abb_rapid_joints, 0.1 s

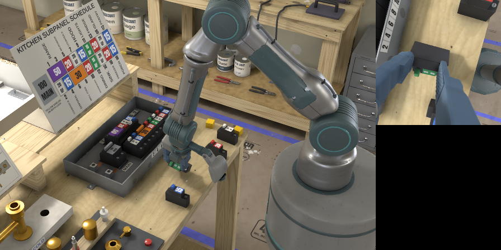R joints -17 41 127 -70 23 -2, 471 39 931, 17 -34 -93, -98 1 -19, 45. Torso joints 312. Base. Camera -151 1102 2065, 39 -68 -62, -87 -49 0
MoveAbsJ [-17.2,40.9,126.8,-70.3,23.4,-2.2], vmax, fine, tool0;
g_MoveTo 45.1;
Set_torso [312.4];
Set_base [0.0,0.0,0.0];

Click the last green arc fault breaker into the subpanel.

MoveAbsJ [-9.7,38.1,130.4,-79.4,9.7,0.0], vmax, fine, tool0;
g_MoveTo 40.3;
Set_base [-0.1,0.1,0.0];
